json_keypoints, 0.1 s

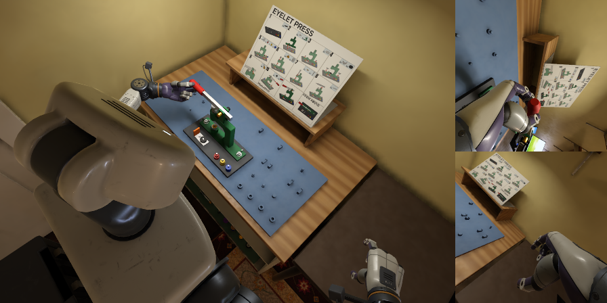R 420 -360 274, 32 12 -94, 88 32 35, 48, tips 16 3 125, 15 90 126, 6 44 74, -10 40 66, -21 39 60. L 510 455 214, 47 -76 45, -70 0 72, 20, tips 17 -30 124, 24 -65 125, 8 -65 125, -10 -43 56, -22 -42 51. Base. Camera 71 -176 961, 38 35 -86, 74 -67 5
{"right": {"points": [381.2, -375.2, 386.5, 389.7, -371.3, 262.1, 450.1, -349.7, 285.6], "thumb": [15.6, 3.3, 124.9], "index": [15.5, 89.7, 125.8], "middle": [6.1, 43.6, 74.1], "ring": [-9.5, 40.4, 65.6], "little": [-21.5, 38.7, 59.8]}, "left": {"points": [454.1, 546.1, 160.0, 496.3, 454.5, 228.0, 523.9, 454.7, 199.6], "thumb": [17.4, -30.4, 123.8], "index": [23.6, -64.7, 125.0], "middle": [7.5, -65.2, 124.8], "ring": [-10.3, -42.7, 56.2], "little": [-22.1, -41.9, 51.2]}, "base": [0.0, 0.0, 0.000]}

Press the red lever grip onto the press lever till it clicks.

{"right": {"points": [381.0, -375.5, 386.5, 389.3, -371.7, 262.1, 449.7, -350.0, 285.6], "index": [15.5, 89.8, 125.8], "middle": [6.1, 43.6, 74.2], "ring": [-9.6, 39.8, 64.9], "little": [-21.3, 38.7, 59.7]}, "left": {"points": [453.6, 545.3, 160.6, 500.8, 453.8, 223.5, 518.4, 453.9, 205.3], "thumb": [18.9, -40.4, 120.3], "index": [23.1, -59.2, 123.5], "middle": [7.1, -59.7, 122.8], "ring": [-10.4, -43.0, 56.1], "little": [-21.7, -41.9, 51.2]}, "base": [0.0, -0.2, 0.000]}
